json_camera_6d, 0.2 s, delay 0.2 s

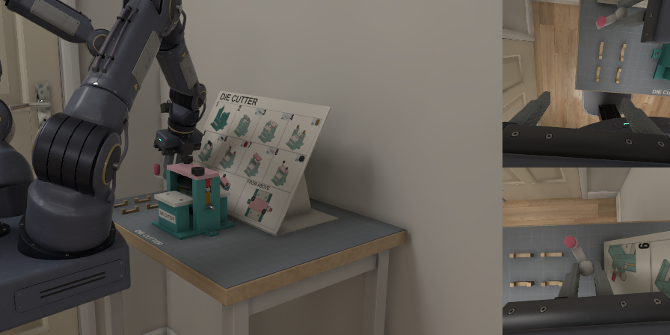R -202 15 1449, -23 85 47, 75 -15 64, 20. L -354 -74 1385, 0 97 23, 61 18 -77, 110. Base. Camera 422, 1 -97 -23
{"right": {"position": [-0.202, 0.015, 1.449], "rotation": [-0.618, -0.502, 0.605, 0.751, -0.148, 0.643], "gripper": 0.020}, "left": {"position": [-0.354, -0.074, 1.385], "rotation": [0.789, -0.137, 0.599, 0.615, 0.178, -0.768], "gripper": 0.110}, "base": [0.000, 0.000, 0.000]}

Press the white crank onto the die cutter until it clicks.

{"right": {"position": [-0.194, -0.089, 1.410], "rotation": [-0.564, -0.471, 0.678, 0.803, -0.123, 0.583], "gripper": 0.000}, "left": {"position": [-0.354, -0.074, 1.385], "rotation": [0.789, -0.138, 0.599, 0.615, 0.180, -0.768], "gripper": 0.110}, "base": [0.000, 0.000, 0.000]}
